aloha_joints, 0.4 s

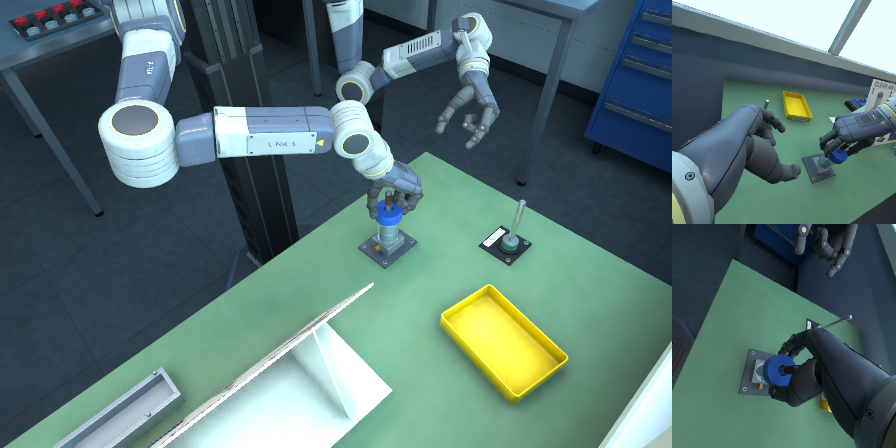R joints 27 80 -101 86 86 -52 -14, 471 -17 110, -5 -16 -98, 30 94 -17, 47, tips 15 15 125, 24 77 126, 6 77 125, -10 42 56, -22 41 51. L joints 16 13 13 103 57 -91 6, 471 172 185, 0 -82 -58, -100 0 0, 38, tips 15 -10 125, 15 -83 125, 6 -43 74, -10 -40 66, -21 -40 60. Torso joints 620. Base. Camera 907 -473 751, -55 41 -73, 66 75 -7
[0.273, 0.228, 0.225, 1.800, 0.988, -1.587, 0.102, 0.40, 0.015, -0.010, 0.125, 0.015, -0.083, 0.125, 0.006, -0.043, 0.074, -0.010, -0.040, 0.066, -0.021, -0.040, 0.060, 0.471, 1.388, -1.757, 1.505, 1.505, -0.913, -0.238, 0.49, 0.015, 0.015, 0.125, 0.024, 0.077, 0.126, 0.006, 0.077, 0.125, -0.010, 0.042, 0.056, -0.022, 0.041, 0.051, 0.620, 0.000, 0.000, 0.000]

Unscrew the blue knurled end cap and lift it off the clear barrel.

[0.274, 0.229, 0.225, 1.799, 0.989, -1.587, 0.101, 0.40, 0.015, -0.010, 0.125, 0.015, -0.083, 0.125, 0.006, -0.043, 0.075, -0.010, -0.040, 0.066, -0.021, -0.040, 0.060, 0.327, 1.343, -1.637, 1.223, 1.821, -1.259, -1.253, 0.33, 0.017, 0.050, 0.115, 0.022, 0.060, 0.122, 0.006, 0.061, 0.120, -0.010, 0.042, 0.056, -0.021, 0.041, 0.051, 0.620, 0.000, 0.000, 0.000]
